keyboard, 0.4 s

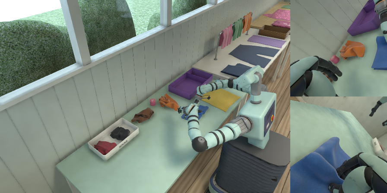R 382 1251 1441, -4 100 -4, -65 -6 -76, 8, tips 14 31 103, 18 51 104, 3 52 104. L 236 1114 1251, -8 98 19, 41 20 -89, 48, tips 12 -9 105, 18 -70 105, 3 -70 105. Base. Camera 1267, -3 59 80, 100 5 0

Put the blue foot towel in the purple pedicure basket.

R> r18 x8 thumb -1 1 0
